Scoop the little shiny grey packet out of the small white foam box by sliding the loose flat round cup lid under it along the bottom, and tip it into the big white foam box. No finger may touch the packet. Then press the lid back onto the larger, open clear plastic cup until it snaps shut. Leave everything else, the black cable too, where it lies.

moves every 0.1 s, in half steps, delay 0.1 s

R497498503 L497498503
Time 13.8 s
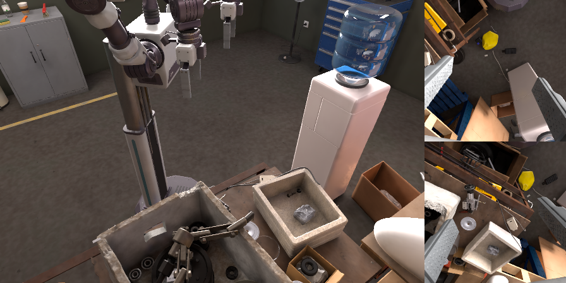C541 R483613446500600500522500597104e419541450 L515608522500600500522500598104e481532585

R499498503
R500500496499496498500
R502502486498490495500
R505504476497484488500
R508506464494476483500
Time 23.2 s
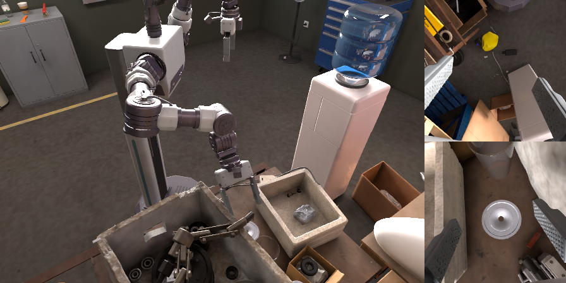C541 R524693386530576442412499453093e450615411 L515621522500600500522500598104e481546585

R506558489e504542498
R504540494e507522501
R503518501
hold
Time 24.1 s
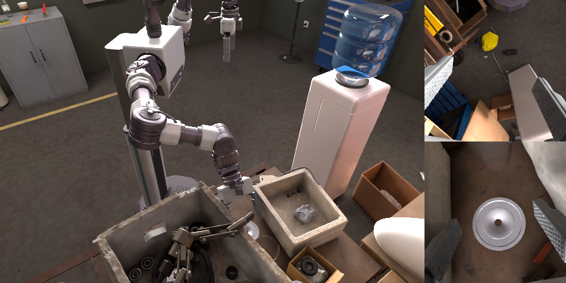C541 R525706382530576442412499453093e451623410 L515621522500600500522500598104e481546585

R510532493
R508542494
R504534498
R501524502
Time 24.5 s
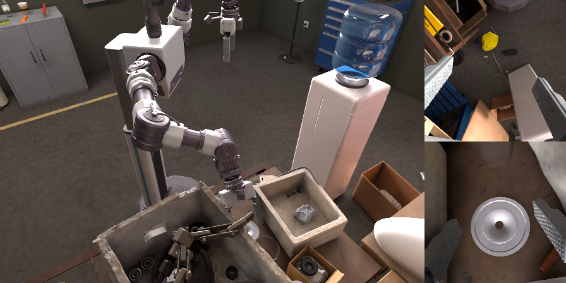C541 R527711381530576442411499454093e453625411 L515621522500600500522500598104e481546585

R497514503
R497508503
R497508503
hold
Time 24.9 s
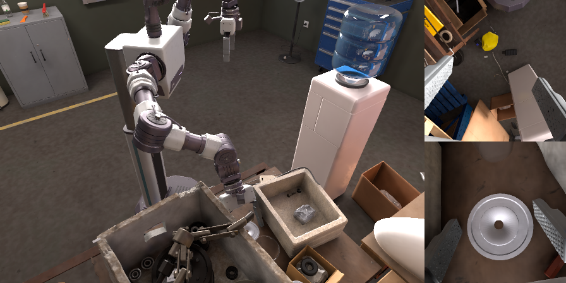C541 R527715381530575441411500454093e454627411 L515621522500600500522500598104e481546585

R497508503501498502490
R497508503501498502490
R497508503501498502490
R496506502502498504479
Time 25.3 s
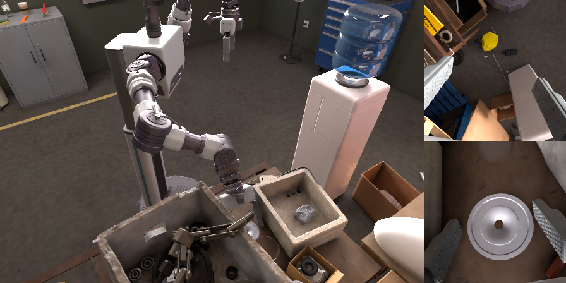C541 R527715381531575441411500454089e454627411 L515621522500600500522500598104e481546584

hold
hold
R494504501501500502500
hold
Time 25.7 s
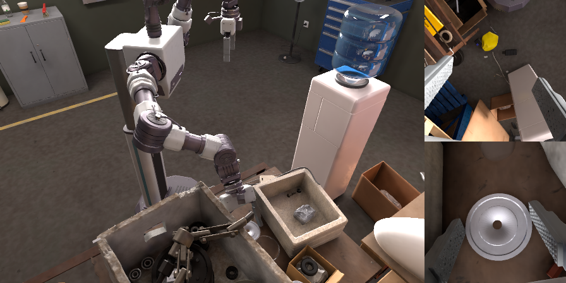C541 R528715381531575442412500453082e454627411 L515621522500600500522500598104e481546584

hold
hold
R494494501
R492480501
R493452503
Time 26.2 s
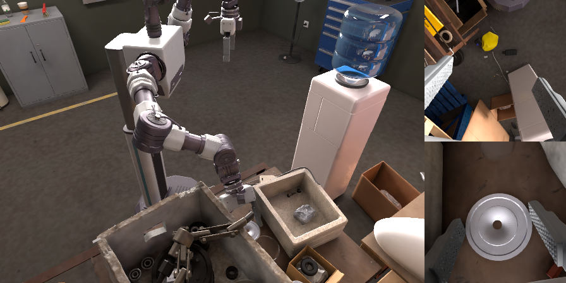C541 R527715381531575442412500453082e454627411 L515621522500600500522500598104e481546585

R495428509
R500408511503502501500
R508398512506504504500e511458506
R524396515509506505500e533450514
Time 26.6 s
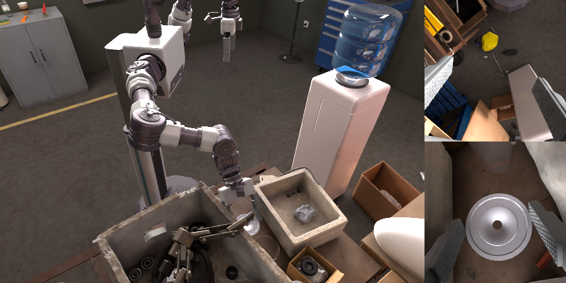C541 R526704382531576442412500453082e451623410 L515621522500600500522500598104e481546585

R540404521510506507500e552446523
R561424534510502507500e571450531
R575446545507500506500
R589468556506496504500
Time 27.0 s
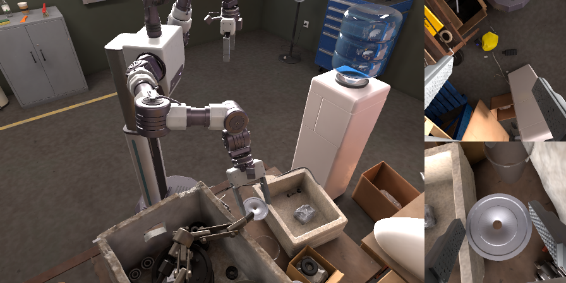C541 R533686385527580447411500455082e458614413 L515621522500600500522500598104e481546585

R597484564503494503500
R600492567503492501500
R600494567503492501500
R593494561503494501500
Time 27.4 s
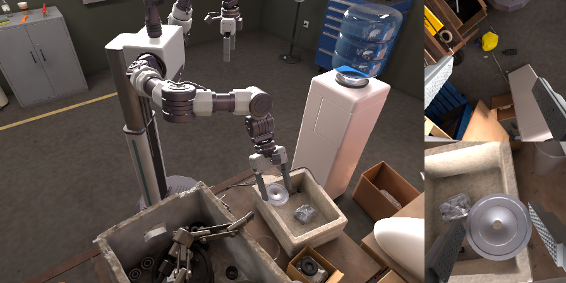C541 R552682396526583450412499452082e476610423 L515621522500600500522500598104e481546585

R582494555503494501500
R561494543
R539496528502496499500
R518496516
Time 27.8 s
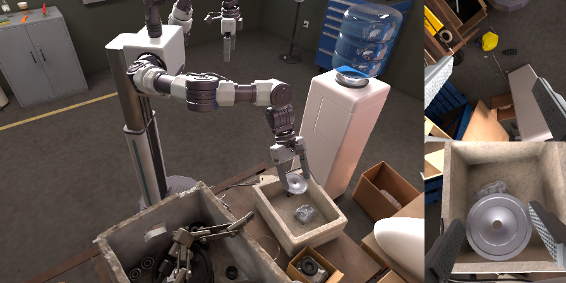C541 R568682406527584453414499449082e491610434 L515621522500600500522500598104e481546585

hold
hold
hold
hold
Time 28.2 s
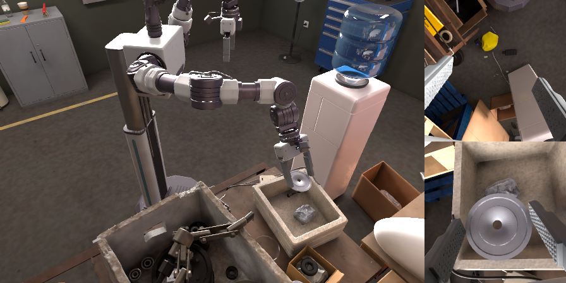C541 R571682407528584454414500448082e493610436 L515621522500600500522500598104e481546585

R497508503503500503500
R495522504510500507500
R494546507518500511500
R495562509524500515500
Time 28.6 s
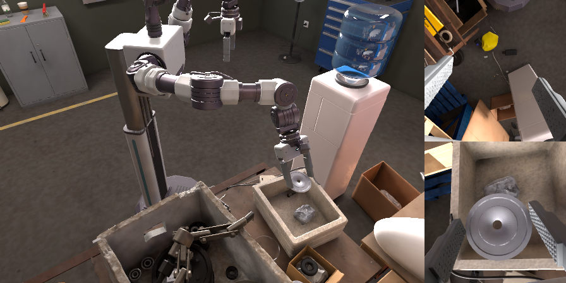C541 R571684407526586456414499448082e494611437 L515621522500600500522500598104e481546585

R496572511526500514500
R494570511524500513500
R493564510516500510500
R495552509509500505500
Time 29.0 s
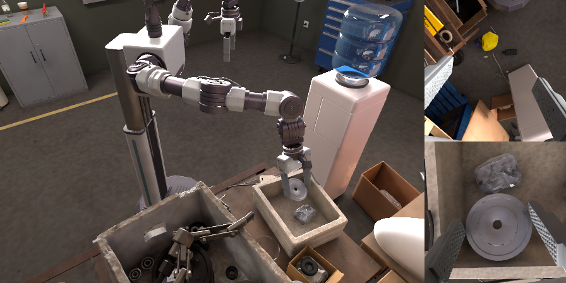C541 R571697408517594470414500448082e500618442 L515621522500600500522500598104e481546585

R497538503503500501500
R498526496
R502514490
R505506487497500499500
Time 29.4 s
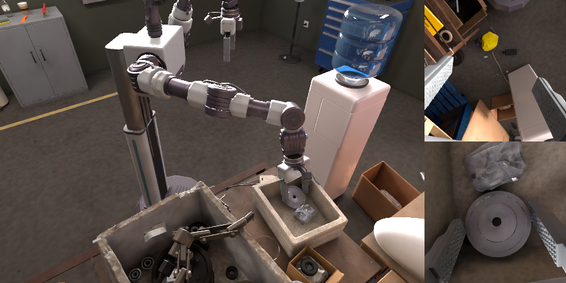C541 R571705408515595474414500448081e504625446 L515621522500600500522500598104e481546585

R508502483494500496500
R506500480491500495500
R505500476489500494500
R503502477488500492500
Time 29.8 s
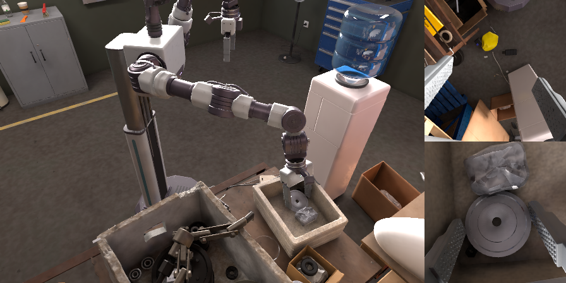C541 R573707405517594472414499448081e506628450 L515621522500600500522500598104e481546585

R501504478485498491500
R498502477484498490500
R498500477483498488500
R496500477483498488500
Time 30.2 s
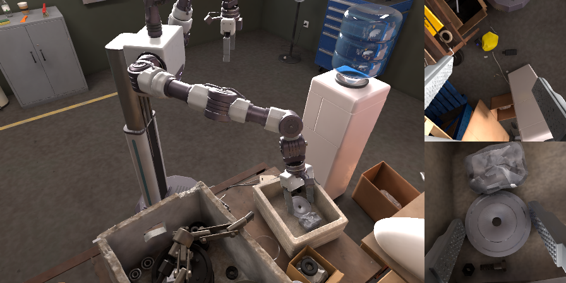C541 R574708399521591463415499447081e503628444 L515621522500600500522500598104e481546585

R495502478484496490500
R494502476485496491500
R494502476487498491500
R493502479487498491500
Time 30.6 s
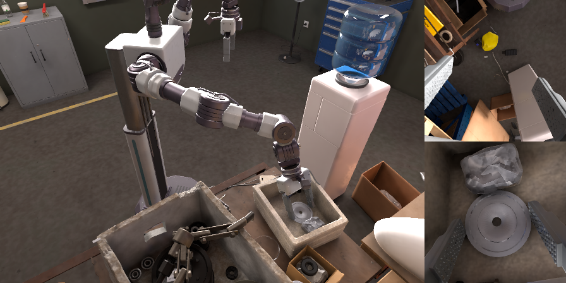C541 R574709394528585455416499446081e497628437 L515621522500600500522500598104e481546585

R493502485490498493500
R493500490494500496500
R496498495497500497500
hold
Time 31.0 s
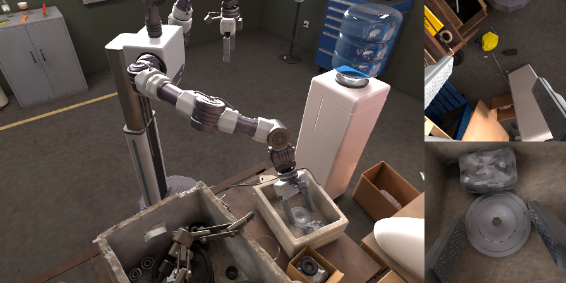C541 R573709391532580450416499445081e493628433 L515621522500600500522500598104e481546585

hold
hold
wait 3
R498496501
hold
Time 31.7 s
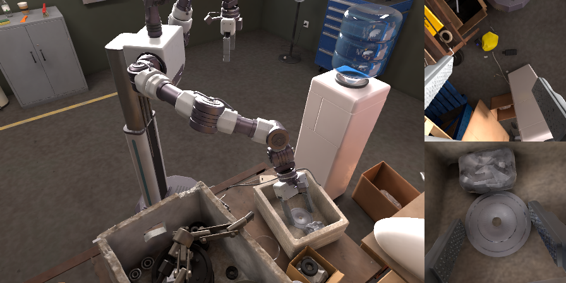C541 R573710390533580449416500445081e493629433 L515621522500600500522500598104e481546585

hold
hold
R500496504503500503500
R502496504506500504500
R502496505
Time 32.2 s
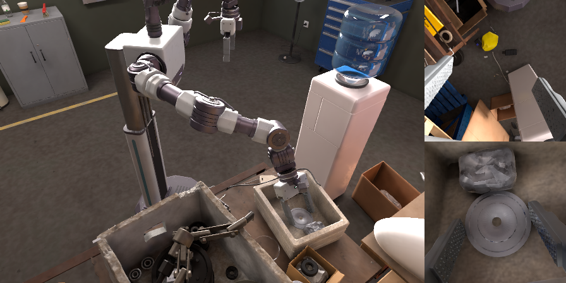C541 R573709390532581451416500445081e493629433 L515621522500600500522500598104e481546585

hold
R497498503500500500500
hold
hold
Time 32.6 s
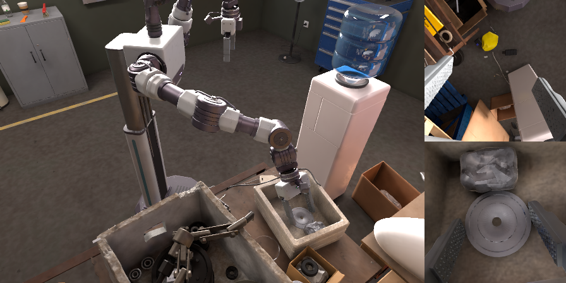C541 R574709390531582452416500445081e494629434 L515621522500600500522500598104e481546585

R496496502
hold
R497496499
R499494498
R501490497
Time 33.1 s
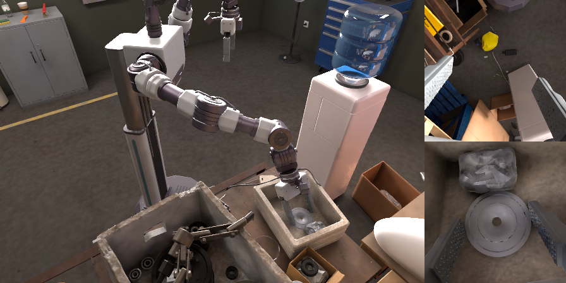C541 R573709390531582452416500445081e494629434 L515621522500600500522500598104e481546585

R500488500
R499486498
R499486498
R499484498
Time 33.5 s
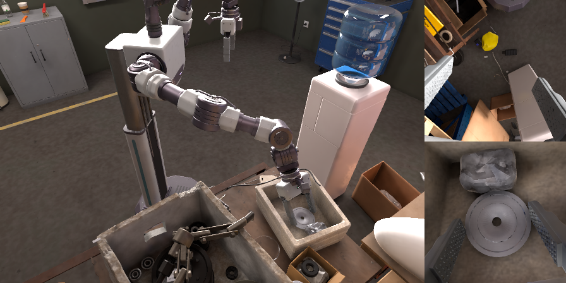C541 R574708389531582452416500445081e495628435 L515621522500600500522500598104e481546585

R500484500
R499484498
R501484497
R499484498
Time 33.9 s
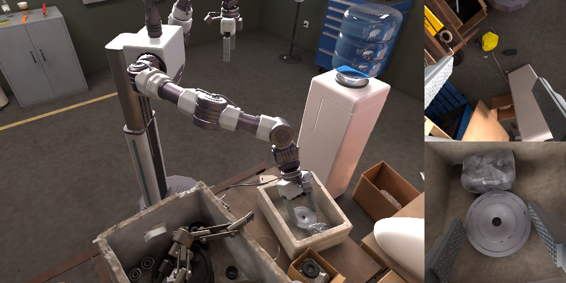C541 R574705388531582452416500445081e495627435 L515621522500600500522500598104e481546585

R500484500
R499484498
R501484497
R501484497
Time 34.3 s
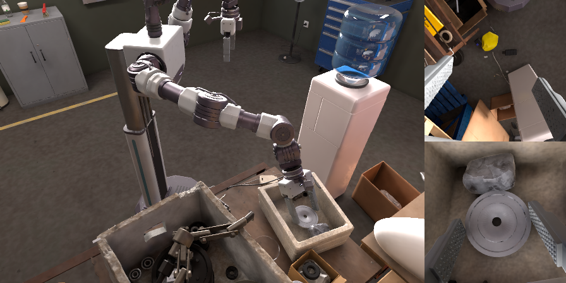C541 R575703388531582452416500445081e495626436 L515621522500600500522500598104e481546585

R502484499
R501486497
R503486497
R502488495
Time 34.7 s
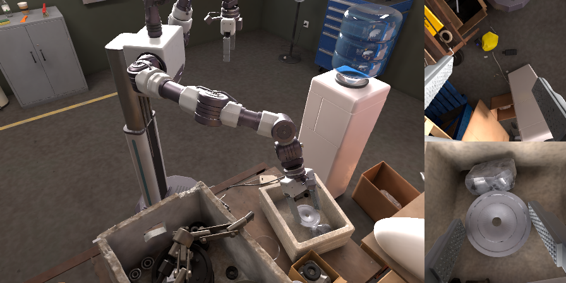C541 R576701387531582452416500445081e496625437 L515621522500600500522500598104e481546585

R504490494
R502492495
R502492495
R502492495
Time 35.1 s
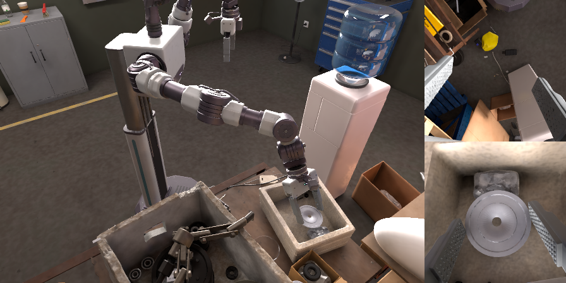C541 R577699385531582452416500445081e498625439 L515621522500600500522500598104e481546585

R503494497
R500496504
R495500513
R490502518
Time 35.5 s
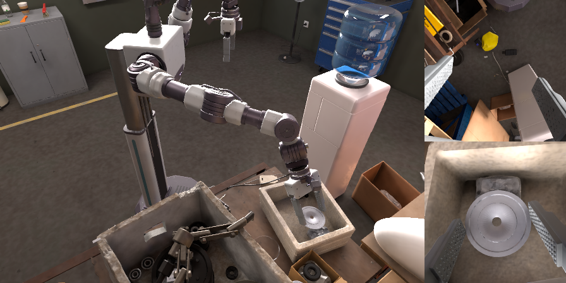C541 R579698384531582452416500445081e501627441 L515621522500600500522500598104e481546585

R491504519
R493502514
R495500509
hold
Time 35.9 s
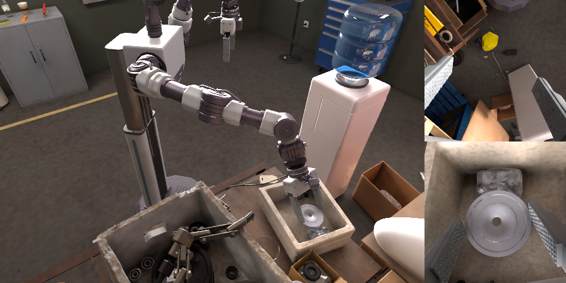C541 R578699386531582452416500445081e499626439 L515621522500600500522500598104e481546585

hold
hold
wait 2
R493498503
hold
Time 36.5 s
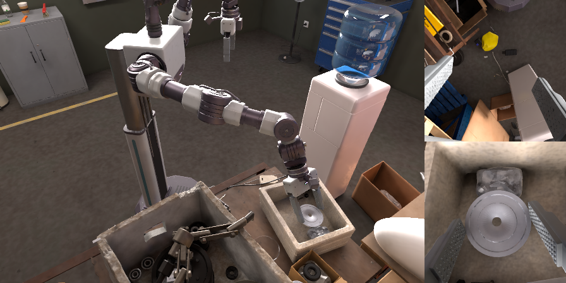C541 R578700386531582452416500445081e499626439 L515621522500600500522500598104e481546585

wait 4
Re508520507
Re507526506
R495498504e503534503 Le504502494
Re500542500 Le504502494
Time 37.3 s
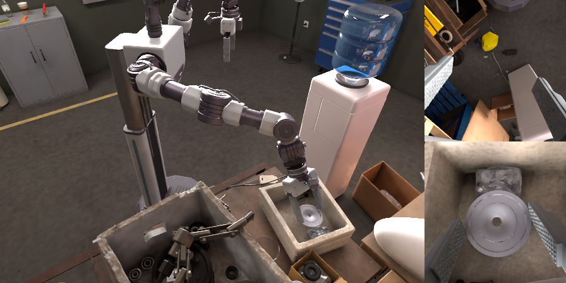C541 R578700386531582452416500445081e498626439 L515621522500600500522500598104e481546585

Re498546495
Re495548494 Le502502495
Re494536496
R495496502e498524501
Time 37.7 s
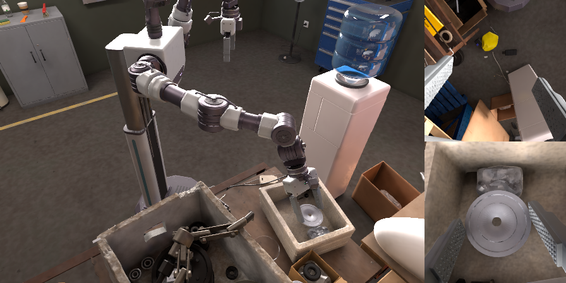C541 R578700386531582452416500445081e497632437 L515621522500600500522500597104e480547585

Re496528502
R498496505500500500500e498526501
Re497528503
Re496530502
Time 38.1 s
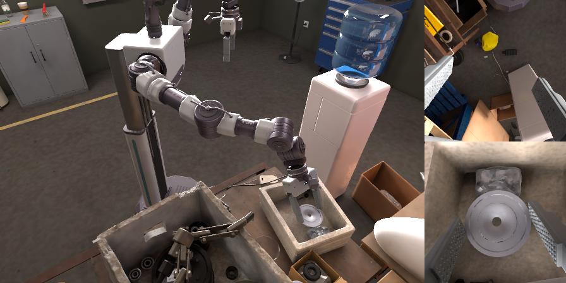C541 R577700386531582452416499445081e495636436 L515621522500600500522500598104e481545585

Re496528500
Re495528498
Re496528500
R493496508503506501500
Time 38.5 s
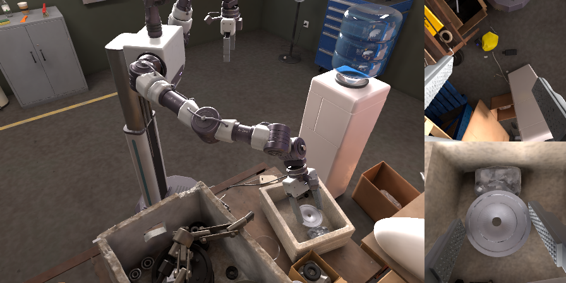C541 R577700386531582452416500445081e494642435 L515621522500600500522500598104e481546585

R491496513506514504500
R486500517510524507500e535482533
R482510519512532508500e541478543
R480524514511536504500e538482544
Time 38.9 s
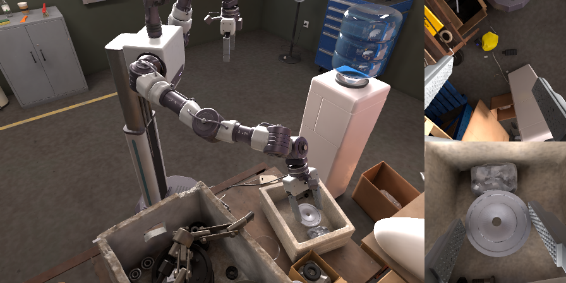C541 R576700387526584453412500452081e496642437 L515621522500600500522500598104e481546585

R483534506505536502500e535490543
R486536498501528502500e526504534
R491528495498520501500e518512529
R493518494e508514514
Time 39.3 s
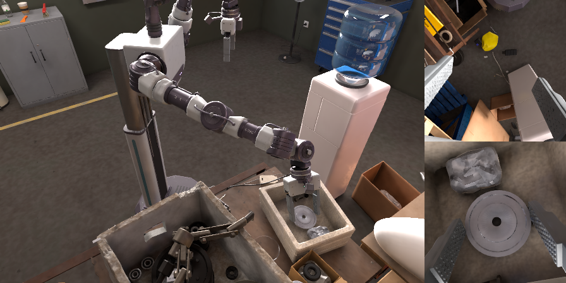C541 R574706388513587453404499473081e502640444 L515621522500600500522500598104e481545585

R496508495497504497500e500516504
R498500496e498514501
R500498496497496499500e498512501
R503496497498490501500
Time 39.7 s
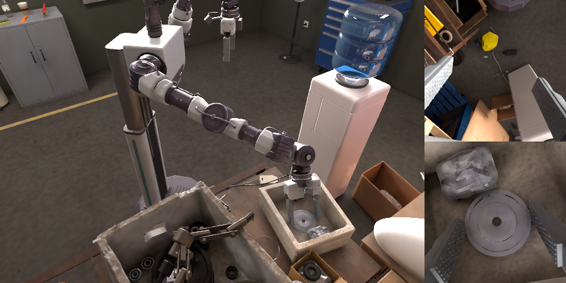C541 R574709386511587451403500477081e502643445 L515621522500600500522500598104e481546585

R504496500497484499500
R506496504497480499500
R503498503497480499500
R505496502499480498500
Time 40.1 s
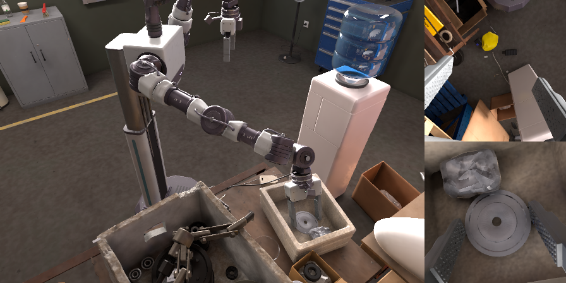C541 R576709385515586451405499469081e501644444 L515621522500600500522500598104e481545585

R503496503499480498500
R505496502499480498500
R503498503497480499500
R505498502497480497500
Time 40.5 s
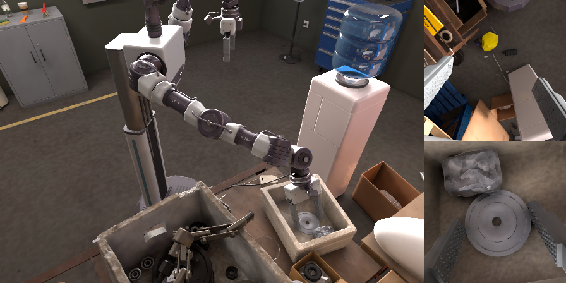C541 R577709385522586453410499456081e499646442 L515621522500600500522500598104e481545585

R504498505497480497500
R501496502
R499496503500494500500
hold
